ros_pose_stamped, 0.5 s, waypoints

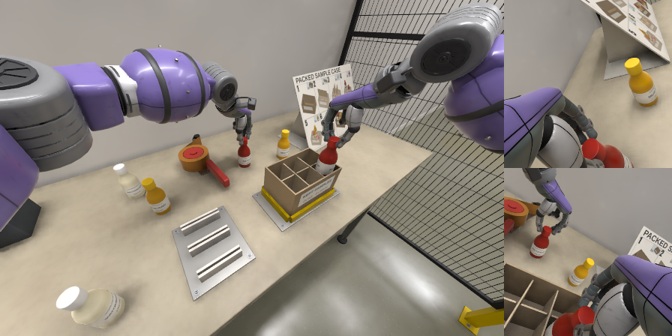R 510 -259 201, 0 0 -100, 97 25 0, 18, tips 16 29 124, 24 62 125, 6 62 125, -10 42 56. L 680 -46 119, 0 0 -100, -90 44 0, 27, tips 16 -25 125, 24 -66 126, 6 -68 125, -10 -41 66. Base. Head -7 41. Camera 182 -11 419, 75 -10 -66, -13 -99 0
right_pose: {position: {x: 0.5103, y: -0.2586, z: 0.2010}, orientation: {x: 0.614, y: 0.789, z: 0.001, w: 0.000}}
right_gripper: {position: 0.0180}
right_thumb: {thumb_x: 0.0156, thumb_y: 0.0290, thumb_z: 0.1241}
right_index: {index_x: 0.0244, index_y: 0.0620, index_z: 0.1251}
right_middle: {middle_x: 0.0058, middle_y: 0.0622, middle_z: 0.1248}
right_ring: {ring_x: -0.0102, ring_y: 0.0425, ring_z: 0.0558}
left_pose: {position: {x: 0.6799, y: -0.0461, z: 0.1186}, orientation: {x: 0.531, y: -0.848, z: -0.001, w: 0.002}}
left_gripper: {position: 0.0267}
left_thumb: {thumb_x: 0.0155, thumb_y: -0.0253, thumb_z: 0.1247}
left_index: {index_x: 0.0238, index_y: -0.0658, index_z: 0.1257}
left_middle: {middle_x: 0.0062, middle_y: -0.0683, middle_z: 0.1252}
left_ring: {ring_x: -0.0101, ring_y: -0.0406, ring_z: 0.0661}
base: {forward: 0.0000, left: 0.0000, turn_left: 0.000}
head: {pan: -0.129, tilt: 0.720}

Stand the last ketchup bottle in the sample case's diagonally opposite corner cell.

right_pose: {position: {x: 0.5106, y: -0.2588, z: 0.1336}, orientation: {x: 0.614, y: 0.789, z: 0.001, w: 0.000}}
right_gripper: {position: 0.0031}
right_thumb: {thumb_x: 0.0183, thumb_y: 0.0556, thumb_z: 0.1143}
right_index: {index_x: 0.0218, index_y: 0.0486, index_z: 0.1202}
right_middle: {middle_x: 0.0052, middle_y: 0.0489, middle_z: 0.1189}
right_ring: {ring_x: -0.0101, ring_y: 0.0425, ring_z: 0.0558}
left_pose: {position: {x: 0.6798, y: -0.0462, z: 0.1169}, orientation: {x: 0.531, y: -0.848, z: 0.000, w: 0.002}}
left_gripper: {position: 0.0068}
left_thumb: {thumb_x: 0.0150, thumb_y: -0.0338, thumb_z: 0.1230}
left_index: {index_x: 0.0232, index_y: -0.0581, index_z: 0.1240}
left_middle: {middle_x: 0.0062, middle_y: -0.0620, middle_z: 0.1244}
left_ring: {ring_x: -0.0100, ring_y: -0.0408, ring_z: 0.0662}
base: {forward: 0.0000, left: -0.0002, turn_left: 0.000}
